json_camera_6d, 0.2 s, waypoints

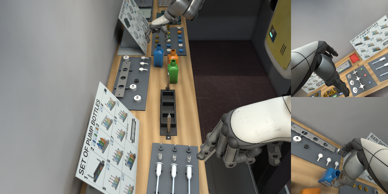R 66 -315 1337, 4 71 70, -98 -12 18, 81, tips 11 3 133, 26 100 136, 7 100 135, -11 43 71. L 160 101 417, 4 71 70, 100 0 -6, 74, tips 9 10 133, 16 -112 134, 6 -47 80, -11 -44 72. Base. Camera 1760, -4 -71 -70
{"right": {"position": [0.066, -0.315, 1.337], "rotation": [-0.209, 0.693, -0.690, -0.977, -0.120, 0.176], "gripper": 0.081, "thumb": [0.011, 0.003, 0.133], "index": [0.026, 0.100, 0.136], "middle": [0.007, 0.100, 0.135], "ring": [-0.011, 0.043, 0.071]}, "left": {"position": [0.160, 0.101, 0.417], "rotation": [0.044, -0.705, 0.708, 0.998, 0.002, -0.059], "gripper": 0.074, "thumb": [0.009, 0.010, 0.133], "index": [0.016, -0.112, 0.134], "middle": [0.006, -0.047, 0.080], "ring": [-0.011, -0.044, 0.072]}, "base": [0.000, 0.000, 0.000]}

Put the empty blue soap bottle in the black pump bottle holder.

{"right": {"position": [0.072, -0.315, 1.371], "rotation": [-0.235, 0.694, -0.681, -0.971, -0.143, 0.190], "gripper": 0.081, "thumb": [0.011, 0.003, 0.134], "index": [0.026, 0.099, 0.136], "middle": [0.006, 0.100, 0.135], "ring": [-0.011, 0.043, 0.072]}, "left": {"position": [0.160, 0.101, 0.417], "rotation": [0.044, -0.704, 0.709, 0.998, 0.003, -0.059], "gripper": 0.074, "thumb": [0.009, 0.010, 0.133], "index": [0.017, -0.113, 0.135], "middle": [0.006, -0.047, 0.081], "ring": [-0.011, -0.044, 0.072]}, "base": [0.000, 0.000, 0.000]}
